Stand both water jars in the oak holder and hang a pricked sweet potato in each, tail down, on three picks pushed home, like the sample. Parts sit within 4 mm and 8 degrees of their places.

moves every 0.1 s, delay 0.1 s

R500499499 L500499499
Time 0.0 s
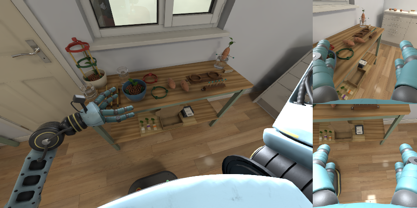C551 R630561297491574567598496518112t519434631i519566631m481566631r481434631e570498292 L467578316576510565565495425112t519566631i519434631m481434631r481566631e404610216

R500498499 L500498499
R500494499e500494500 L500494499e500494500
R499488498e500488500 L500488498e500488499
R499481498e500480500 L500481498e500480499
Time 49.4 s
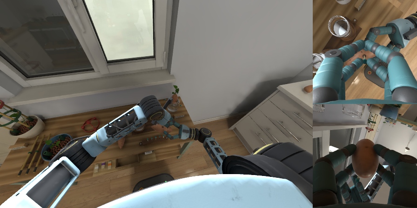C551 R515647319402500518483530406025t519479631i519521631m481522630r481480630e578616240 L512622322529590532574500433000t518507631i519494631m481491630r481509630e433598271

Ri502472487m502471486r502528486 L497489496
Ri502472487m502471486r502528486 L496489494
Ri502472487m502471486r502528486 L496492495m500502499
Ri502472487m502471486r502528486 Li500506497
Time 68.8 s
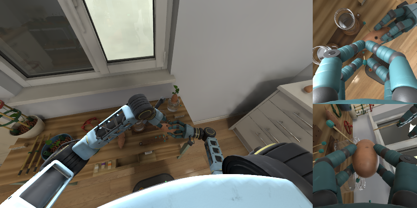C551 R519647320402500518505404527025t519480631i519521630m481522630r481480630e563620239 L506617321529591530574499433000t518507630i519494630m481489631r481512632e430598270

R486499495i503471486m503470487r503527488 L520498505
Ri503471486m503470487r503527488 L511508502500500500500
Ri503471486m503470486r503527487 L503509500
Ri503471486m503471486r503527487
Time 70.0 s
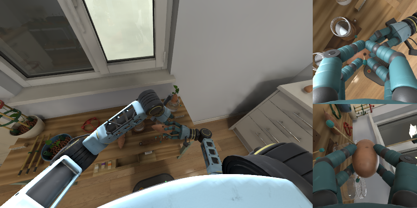C551 R515647319402500518505404527025t519480631i519521630m481522630r481480630e561620238 L511618323529591530574499433000t518507630i519494630m481489631r481512632e435598271

Ri503471486m503471486r503527487 L502503501499500499500
Ri503471486m503471486r503527487 L501504500499500499500
Ri503471486m503471486r503527487 L500505499
Ri503471486m503471486r503527487 L499505499
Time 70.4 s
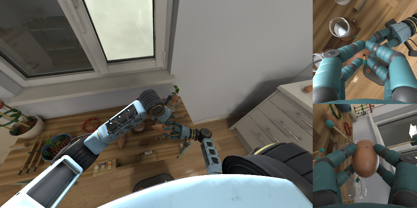C551 R515647319402500518505404527025t519480631i519521630m481522630r481480630e561620238 L512619323529591529574497433000t518507630i519494630m481489631r481512632e435598271

Ri503471486m503471486r503527487 L499506499e497499500
Ri503471486m503471486r503527487 L499508499
Ri503471486m503471486r503527487 L499508498
Ri503471486m503471486r503527487 L500508498i500503499
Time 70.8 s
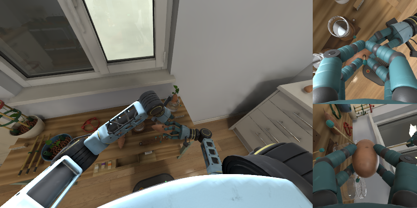C551 R515647319402500518505404527025t519480631i519521630m481522630r481480630e561620238 L512622323529591528574497433000t518507630i519494630m481489631r481512632e434598271

Ri503471486m503471486r503527487 Lt500501500i500500499m500504498r500496498
Ri503471487m503471487r503527488 Lt500505501i500495501m500499500r500500499
Ri503471487m503471487r503527488 L499500499t500508501i500491501m500496500r500504499
Ri503471486m503471486r503527487 L499500499m500496500
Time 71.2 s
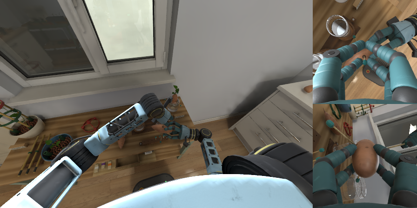C551 R515647319402500518505404527025t519480631i519521630m481522630r481480630e561620238 L512624323529591528574497433002t518510631i519492630m481488631r481512631e434599270

Ri503472486m503471486r503527487 Lm500496499
Ri503472486m503471486r503527487 Lm500498500
Ri503472487m503471487r503527488
Ri503472487m503471487r503527488
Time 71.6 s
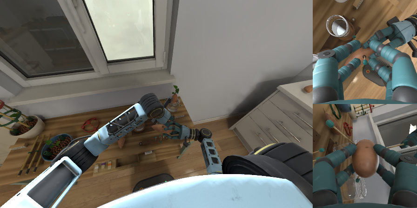C551 R515647319402500518505404527025t519480631i519521630m481522630r481480630e561620238 L512624323529591528574497433014t518515631i519485631m481484631r481515631e434599270

Ri503472486m503471486r503527487 L499498499
Ri503472486m503471486r503527487 L499496499
Ri503472486m503471486r503527487 L500493498
Ri503472487m503471487r503527488 L500491498
Ri503472487m503471487r503527488 L500491498501500501500
Ri503472487m503471487r503527488 L500492498502500502500
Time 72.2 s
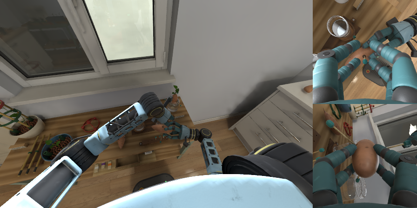C551 R515647319402500518505404527025t519480631i519521630m481522630r481480630e561620238 L512622323529591528574497433014t518515631i519485631m481484631r481515631e435598271

Ri503472486m503471486r503527487 L500495498502500502500
Ri503472486m503471486r503527487
Ri503472487m503471487r503527488
Ri503472487m503471487r503527488
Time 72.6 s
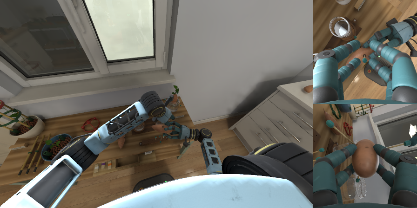C551 R515647319402500518505404527025t519480631i519521630m481522630r481480630e561620238 L512620323528591530574499433014t518515631i519485631m481484631r481515631e435597272

Ri503472487m503471487r503527488
Ri503472486m503471486r503527487 Lt500495500i500506500m500506500r500496500
Ri503472486m503471486r503527487 L499499499
Ri503472487m503471487r503527488 Lt500495500i500506500m500506500r500496500
Ri503472487m503471487r503527488 Lt500495500i500506500m500506500r500496501
Ri503472487m503471487r503527488 Lt500495500i500506500m500506500r500496500
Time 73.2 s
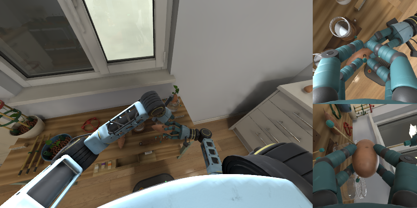C551 R515647319402500518505404527025t519480631i519521630m481522630r481480630e561620238 L512620323528591530574500433002t518509631i519491631m481491631r481511631e435597272

Ri503472486m503471486r503527487 Lt500495500m500505500r500495500
Ri503472486m503471486r503527487 Lr500494500
Ri503472486m503471487r503527487 Lt500497499i500504498m500503499r500497499
Ri503472486m503471487r503527487 Lt500495498i500508497m500507497r500494498
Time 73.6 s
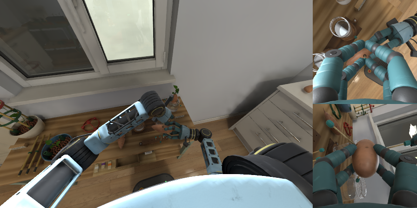C551 R515647319402500518505404527025t519480631i519521630m481522630r481480630e561620238 L512620323528591530574500433000t518506632i519494632m481495632r481507631e435597272

Ri503472486m503471487r503527487 Li500507497m500507497r500495498
Ri503472487m503471487r503527488 L499501498i500507497r500495498
Ri503472486m503471487r503527487 L499503498
Ri503472486m503471487r503527487 L499506499
Ri503472486m503471487r503527487 L500507499t500496498
Ri503472486m503471487r503527487 L500508499i500506497
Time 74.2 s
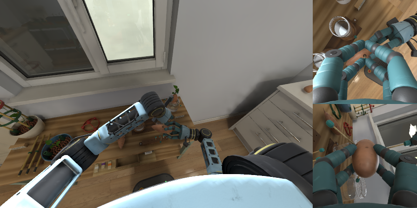C551 R515647319402500518505404527025t519480631i519521630m481522630r481480630e561620238 L512621323528591530574500433000t518506632i519494632m481495631r481507631e435598271

R499499499i503472486m503471487r503527487 L500508498i500507497r500496498
Rt499518493i503473487m503472487r503528487 L499509498m500504498r500497498
Rt499521492i502470485m502469485r502532484 L499508498t500497498m500503498
Rt499525490i502467482m502466482r502536481 Li500506497m500502498r500498498
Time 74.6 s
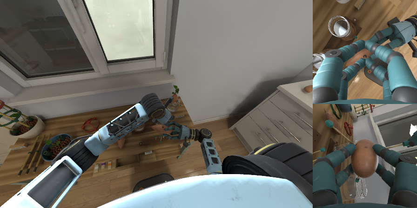C551 R515648319402500518505404527025t519478631i519519630m481520630r481478630e561620238 L512623323528591530574500433000t518506631i519494632m481496630r481506630e435599271

Rt499528488i502464479m502464479r502540477 Lr500499499
Rt499527488i502465479m502464479r502539477 Lm500501499r500500499
Ri502465479m502464479r502539477 L500502498
Ri502465479m502464479r502539477 L500499498t500497499m500500499r500501500
Ri502465479m502464479r502539477 L500496498t500501500i500501499m500496501r500504501
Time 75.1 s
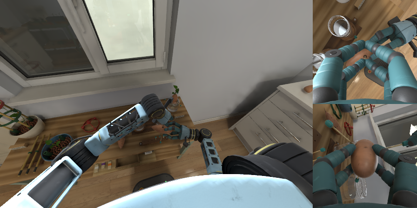C551 R515648319402500518505404526024t519478631i519519630m481520630r481478630e561620238 L512623323527591530574500433000t518507631i519494631m481496629r481507629e435598271

Ri502465479m502464479r502539477 L500495498t500507500i500493500m500489502r500510502
Ri502465479m502464479r502539477 Lt500511500i500488500m500484502r500513502
Rt499524490i502467482m502466482r502537480
Rt499519493i503475488m503474488r502529486 L499501499t500505500i500493500m500493501r500505501
